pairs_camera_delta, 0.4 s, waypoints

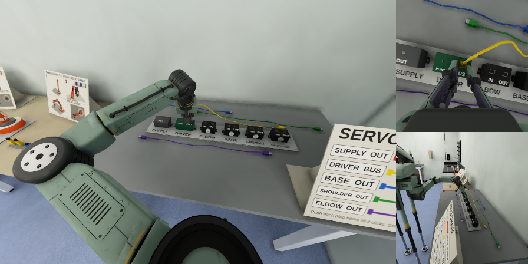R -44 -71 666, 3 33 94, 100 -6 -1, 15. Base. Camera 500, 0 -72 -70

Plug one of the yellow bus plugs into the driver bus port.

position x=+0 y=+3 z=+5 grip=-9 | base forward=+0 left=+0 turn_left=+0.0
